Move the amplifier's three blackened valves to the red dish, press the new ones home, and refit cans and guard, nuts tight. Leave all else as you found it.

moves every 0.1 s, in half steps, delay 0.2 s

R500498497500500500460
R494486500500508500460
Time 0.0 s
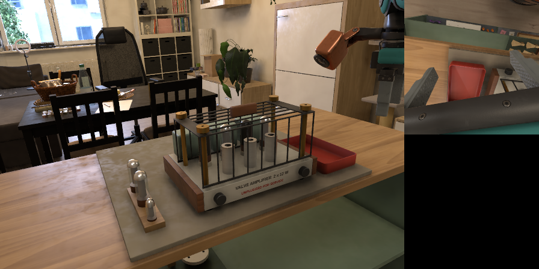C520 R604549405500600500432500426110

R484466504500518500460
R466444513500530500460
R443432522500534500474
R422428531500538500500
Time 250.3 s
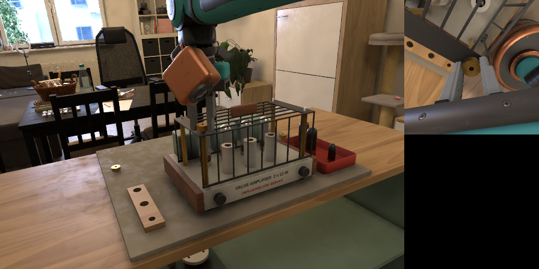C520 R501550390500600500587500451025

R500500497500652500500
R499500497502652501500
R501500498502652501500
R500500498502652500500
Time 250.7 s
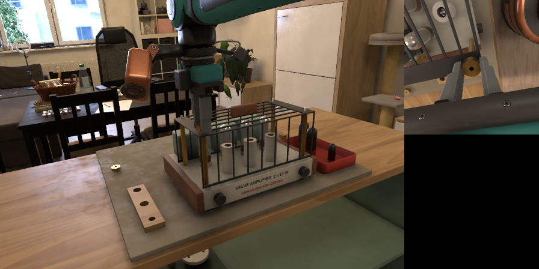C520 R501550390500600499522499402025

R500500498500652500500
R501500497500652500500
R501500497500652500500
R500500497502652499500
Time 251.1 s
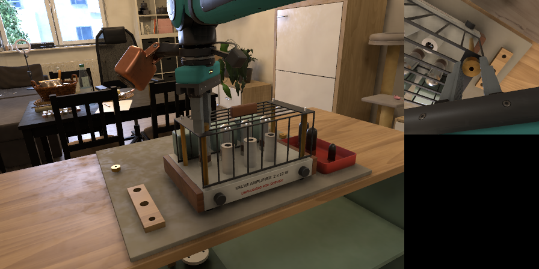C520 R501550390500600500442499418025

R501500498501652498500
R501500498501652498500
R500500498500652500500
R500500498500652500500
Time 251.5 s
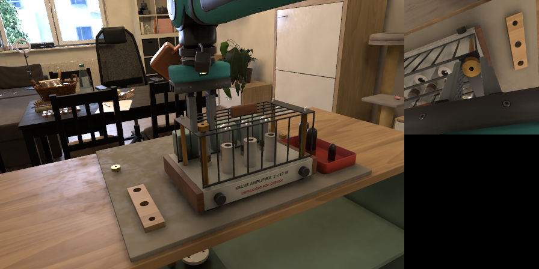C520 R501550390500600500401500488025

R502500498500652500500
R501498497499652498500
R500498497499652498500
R500498497499652499500
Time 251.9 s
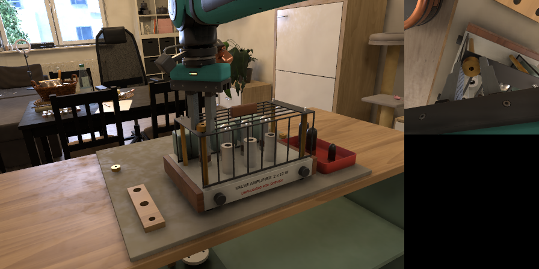C520 R501550390499600500424500565024

R500498496500652500500
R499498496500652500500
R500498496500652500500
R500498496498650500500
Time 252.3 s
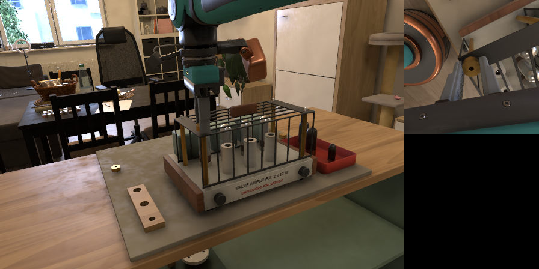C520 R501550390500600500498500600024

R499498498498642501500
R501498497498604501500
R500498497500560500500
hold
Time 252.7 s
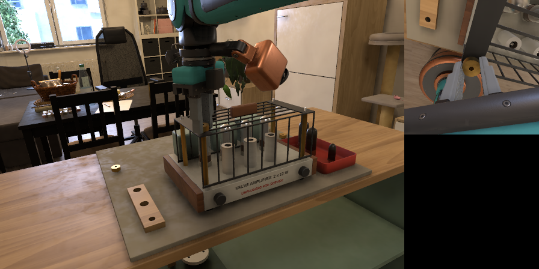C520 R501550389500600500572500570024

hold
hold
hold
R499498497500454500510
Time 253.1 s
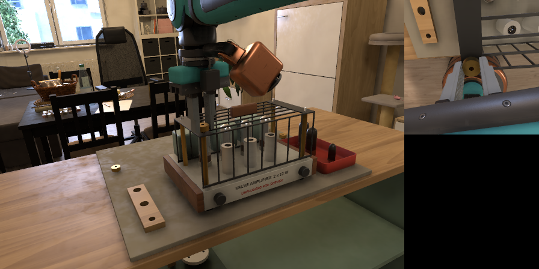C520 R501550389500600500582500557024

R499498497500408500500
R500496497500368500500
R501496499500354500500
R502496499500350500500
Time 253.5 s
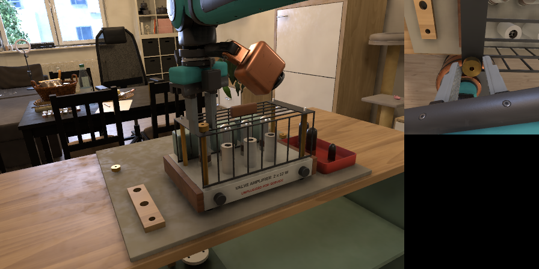C520 R501550389500600500564500577034

R501498497500348500500
R500498498500348500500
R500498498502348500500
R500498498502350500500
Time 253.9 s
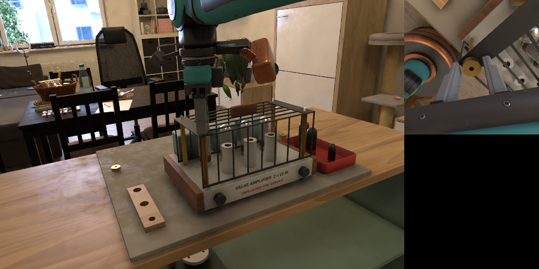C520 R501550390500600499487501599034

R501498498502350501500
R501496496502350501500
R500496497501348502500
R501496497500348500500
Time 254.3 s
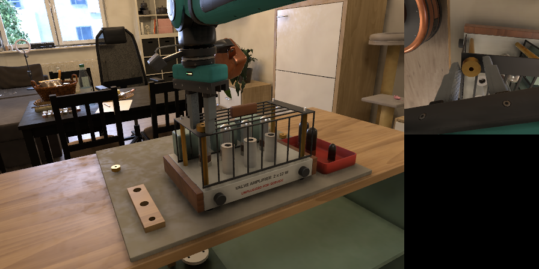C520 R501550390500600500418500557034

R501498498500350500500
R502498498500350500500
R500498498500350502500
R501498498499348502500
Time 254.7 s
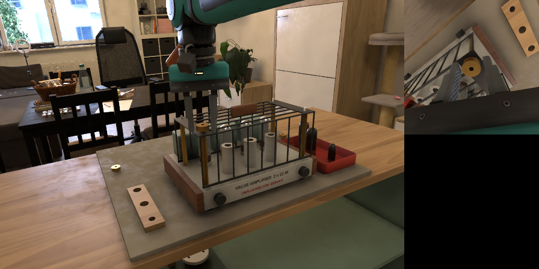C520 R501550390501600500403501477034

R501498498499348502500
R501498499500348500500
R501498497500350500500
R501498497500350500500
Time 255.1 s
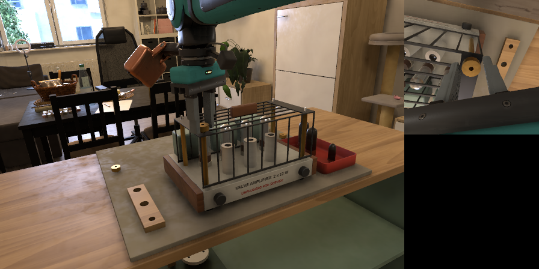C520 R501550390500600500452500412034

R500498498498350500500
R500498498498350500500
R500498498498348500500
R501498498500348500500
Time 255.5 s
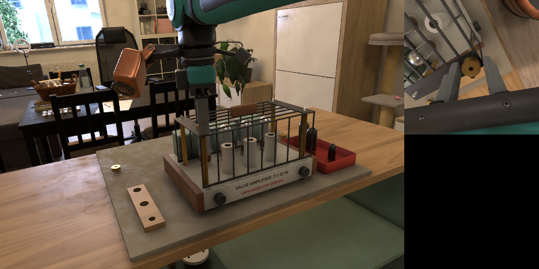C520 R501550389500600500533500406034

R501496498500356500500
R502496499500396500500
hold
R499498498499478498500
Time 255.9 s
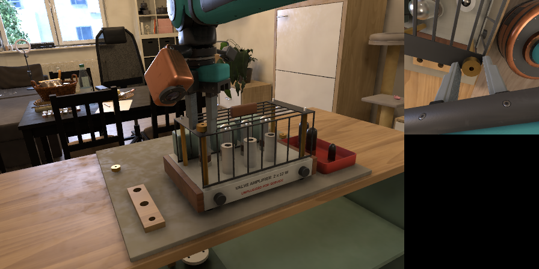C520 R501550390500600500591500460034

hold
R499498498500498500500
R501498498
hold
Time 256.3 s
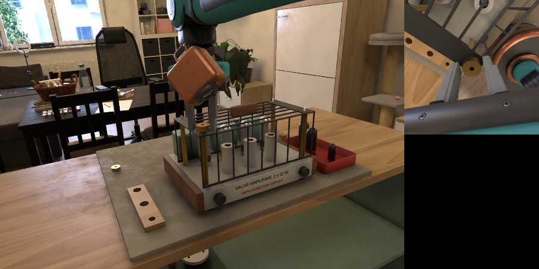C520 R501550390500600500597500475034

hold
R501498498500544500478
R501498498500586500500
R501498498500622500500
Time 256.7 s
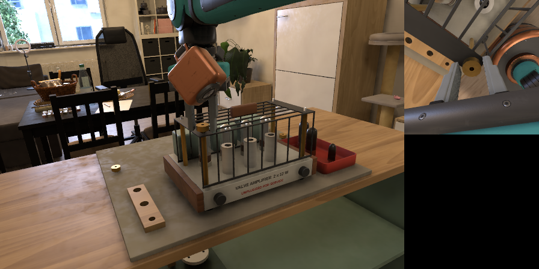C520 R501550390500600500597500475034

R501498497500636500500
R501498497500640500500
R500498497500640500500
R499498497500640500500
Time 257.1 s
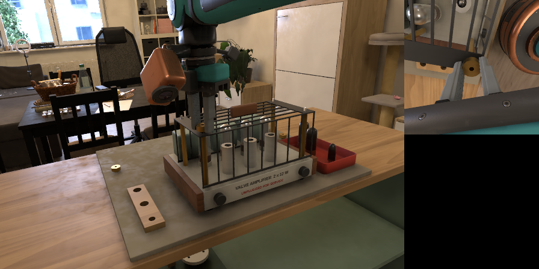C520 R501550390500600500563500423024

R499498497500640500500
R500498498500640500500
R500498498500640500500
R500498498500640500500
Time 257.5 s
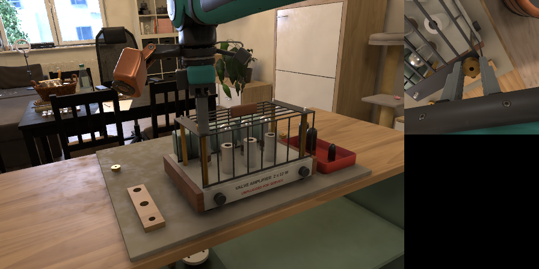C520 R501550390500600500491500400024

R501498497500640500500
R501498497500640500500
R500498497500640500500
R500498497500640500500
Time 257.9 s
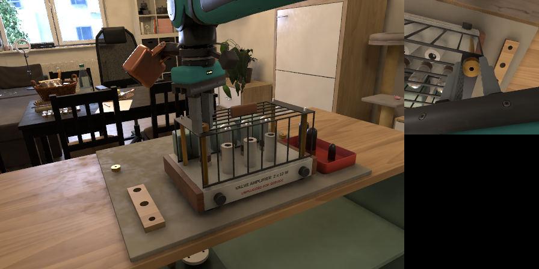C520 R501550390500600500424500435024

R501498498500640500500
R500498498500640500500
R500498498500642500500
R500498498500642500500
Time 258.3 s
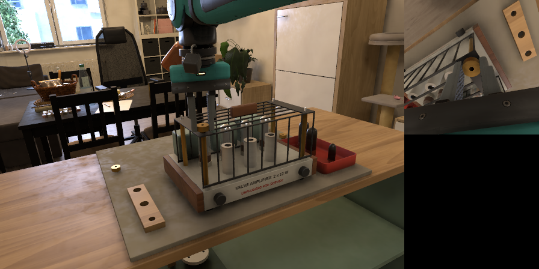C520 R501550390500600500400500507024

R501498497500640500500
R501498497500640500500
R500498497500640500500
R500498497500640500500
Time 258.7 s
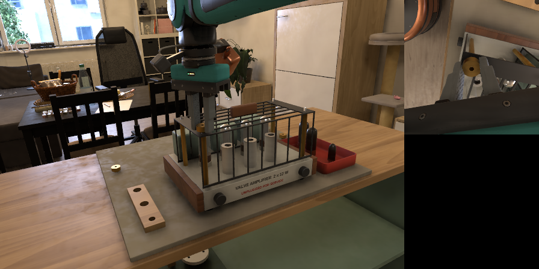C520 R501550390500600500434500575024

R501498498500640500500
R500498498500640500500
R500498498500640500500
R500498498500640500500
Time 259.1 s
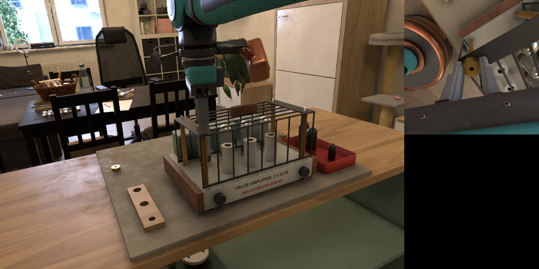C520 R501550390500600500505500600024

R501498497500634500500
R501498497500598500500
hold
hold
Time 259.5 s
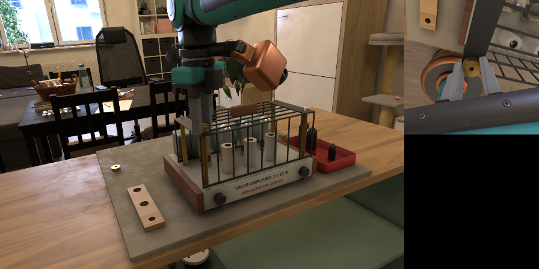C520 R501550390500600500573500569024

R500498497500506500500
hold
hold
hold
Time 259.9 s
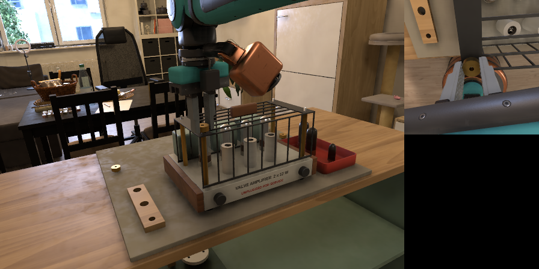C520 R501550390500600500582500557024

R499498497500454500510
R499498497500408500500
R500498497500368500500
R501498499500354500500
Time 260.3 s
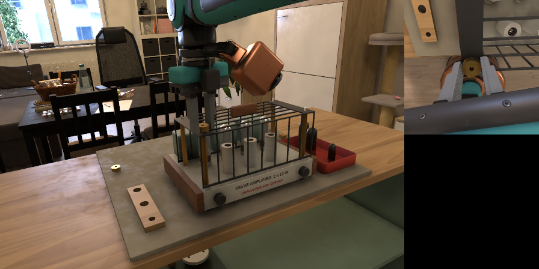C520 R501550390500600500571500571034

R503498498500350500500
R501498497500348500500
R501496496502348500500
R500496496502348500500
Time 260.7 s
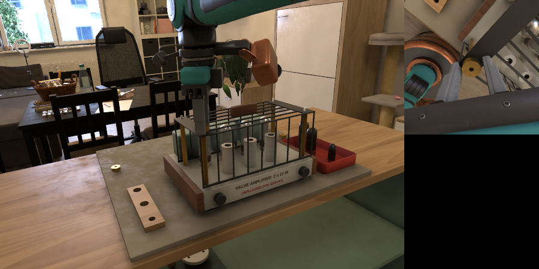C520 R501550390500600499497501600034

R501496496502350500500
R501498498502350501500
R501498498500350500500
R502498499500350500500
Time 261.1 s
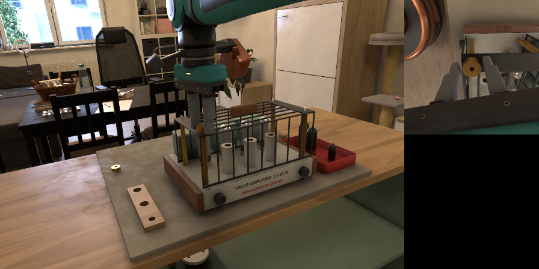C520 R501550389500600500424500565034

R501498497500348500500
R501498498501348502500
R500498498500348502500
R500498498500350502500
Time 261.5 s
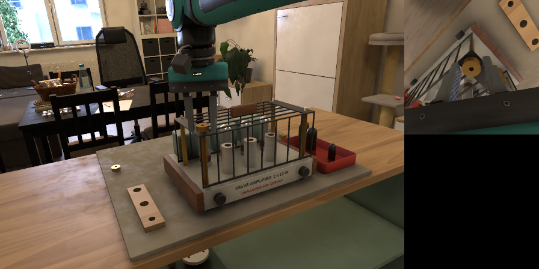C520 R501550390501600500401501487034

R501498498499350502500
R501498498499350502500
R501496499500350500500
R501496497500348500500
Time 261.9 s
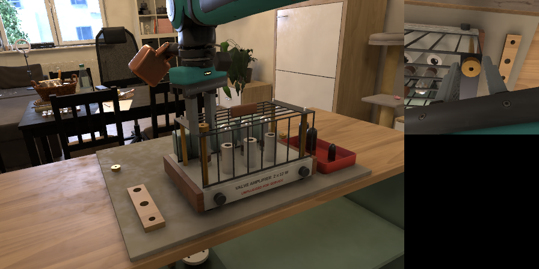C520 R501550390500600500443500418034

R501498497500348500500
R502498498498348500500
R500498498498350500500
R500498498500350500500
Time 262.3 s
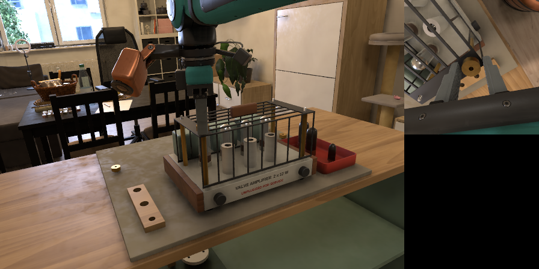C520 R501550389500600500523500403034

R501498498500350500500
R501498498500356500500
R500498497499394498500
R499498498
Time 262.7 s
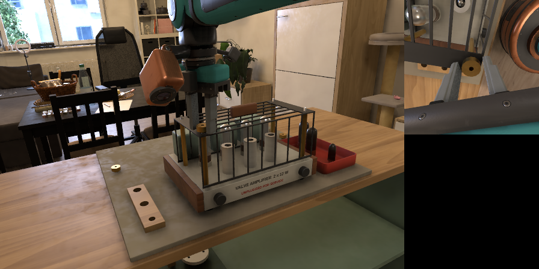C520 R501550389500600500587501451034

hold
hold
hold
hold
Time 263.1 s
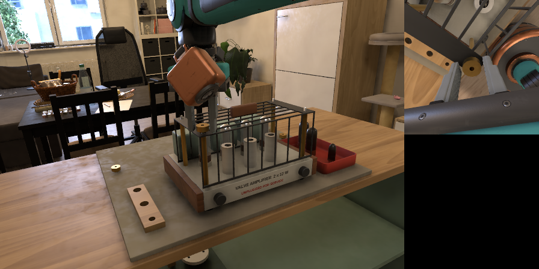C520 R501550390500600500597500475034

R501498498500546500478
R501498498500592500500
R501498498502632499500
R501498497502646499500
R500498497501650502500
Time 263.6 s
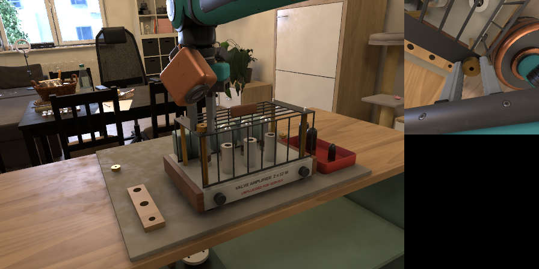C520 R501550390500600499587499450025

R500498497501652501500
R501498498502652501500
R501498498502652501500
R500498498502650500500
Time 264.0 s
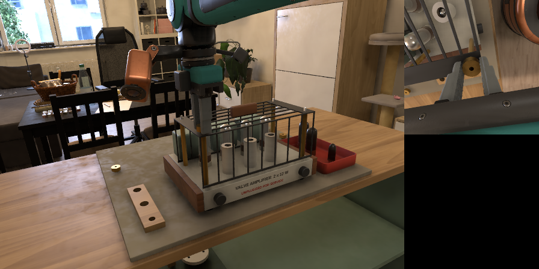C520 R501550390500600499522499402025

R502498498502650500500
R501498497502650499500
R501498497502652499500
R500498497502652499500
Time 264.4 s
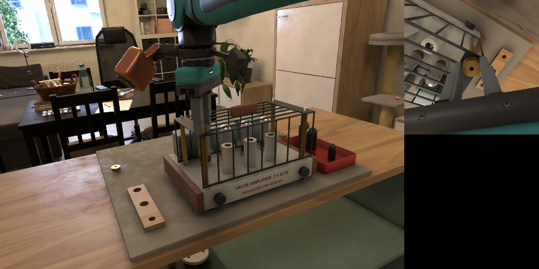C520 R501550390500600499442499418025

R501498496501652498500
R502498496501650498500
R501498496500650498500
R500498496500650498500
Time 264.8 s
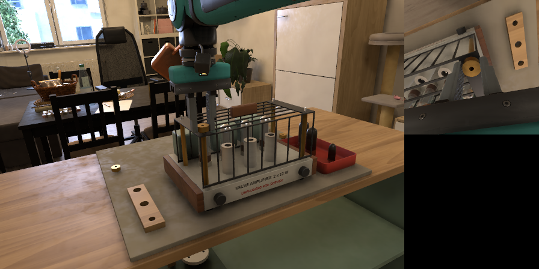C520 R501550390499600500401499488025

R501498496500652498500
R501498497499652498500
R500498497499652498500
R500498497499650499500
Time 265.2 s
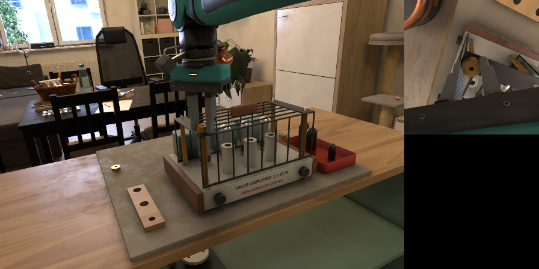C520 R501550390499600500425499566025

R499498497498650499500
R499498497498650499500
R500498498498652500500
R500498498498652500500
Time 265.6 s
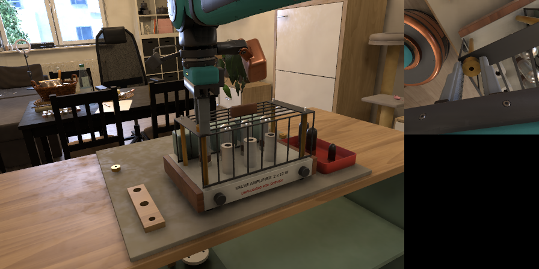C520 R501550390500600501498499600025

R499498498498644501500
R501498497498604501500
R500498497498560501500
hold
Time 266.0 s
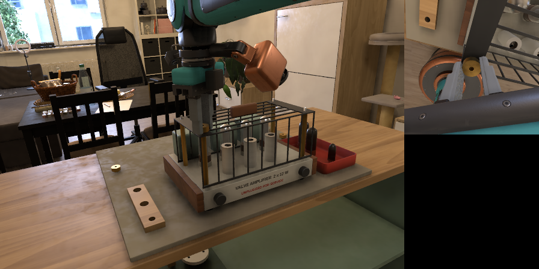C520 R501550390500600500572500570025

hold
hold
hold
R499498497500454500510
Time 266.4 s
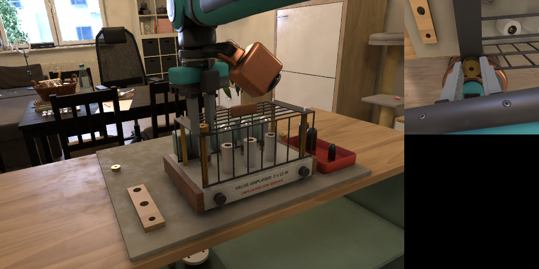C520 R501550390500600500583500556025

R499498497500406500509
R500498497500368500500
R501496499501354501500
R501496497501350502500
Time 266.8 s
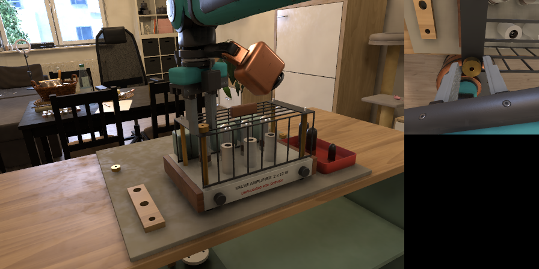C520 R501550389500600500564500577034

R501496497501348502500
R502498498500348500500
R500498498502350500500
R500498498502350500500
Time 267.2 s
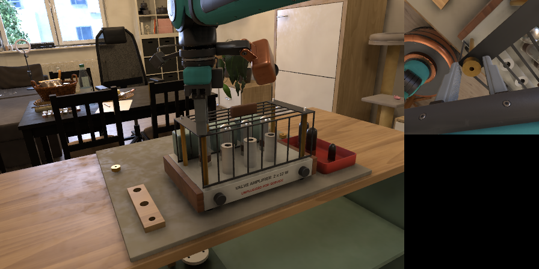C520 R501550389500600500486500599034

R502498496502350501500
R502498497500348500500
R500498497500348500500
R499498498501348502500
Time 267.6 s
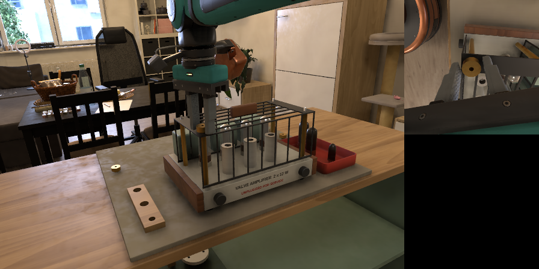C520 R501550390500600500418500557034

R499498498501350502500
R502498498500350502500
R502496498500350500500
R501496498500348500500
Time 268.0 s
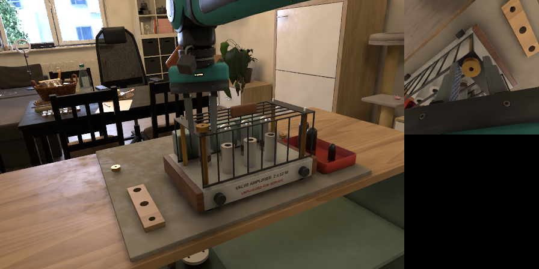C520 R501550390500600500403500477034

R501496498500348500500
R500498497499350501500
R501498497498350501500
R501498497498350501500
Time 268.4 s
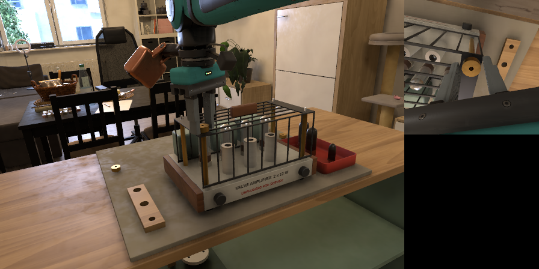C520 R501550390501600500452501412034

R502498498500348500500
R500498498500348500500
R500498498500348500500
R501498498498350499500
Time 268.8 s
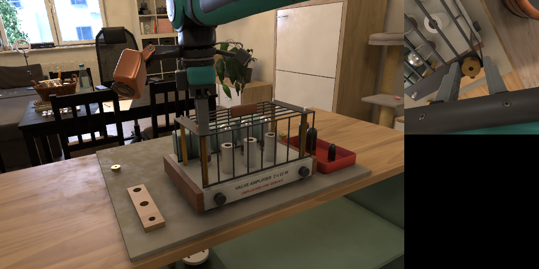C520 R501550389500600500533500406034

R501498498498358499500
R502498499499396498500
R499498498500440500500
hold
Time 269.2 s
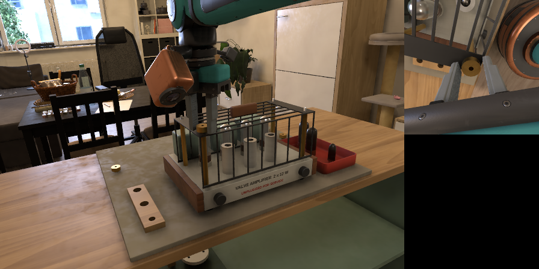C520 R501550389500600500591500459034

hold
hold
hold
R501498498500548500478
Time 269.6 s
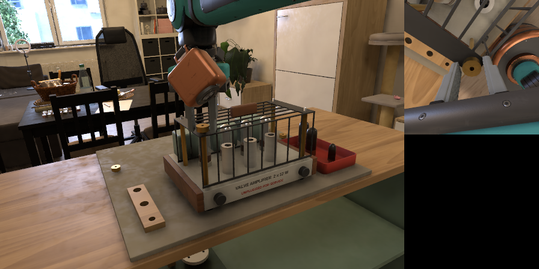C520 R501550390500600500597500476034

R501498498500594500500
R501498498500632500500
R501498497500646500500
R502498499500650500500
